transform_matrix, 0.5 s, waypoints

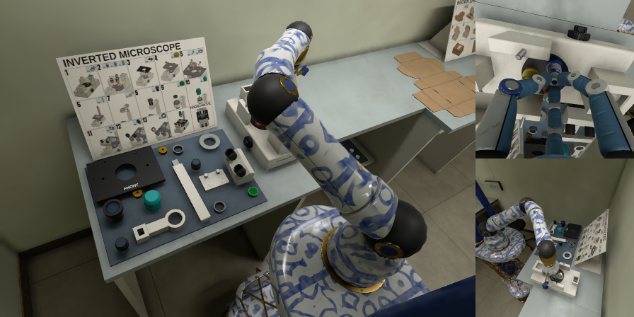R 564 -77 129, 0 0 -100, -95 32 0, 11, tips 0 -13 147, 11 6 147, -12 7 147. Base. Camera 14 436 754, 50 -37 -78, -44 -89 14
matrix: -0.320 -0.947 0.001 0.564 -0.947 0.320 -0.001 -0.077 0.001 -0.002 -1.000 0.129; gripper: 0.011; thumb: 0.000 -0.013 0.147; index: 0.011 0.006 0.147; middle: -0.012 0.007 0.147
base: 0.000 0.000 0.000

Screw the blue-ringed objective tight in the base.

matrix: 0.570 -0.822 0.002 0.563 -0.822 -0.570 0.001 -0.076 0.000 -0.002 -1.000 0.133; thumb: 0.000 -0.013 0.146; index: 0.011 0.006 0.146; middle: -0.011 0.007 0.147
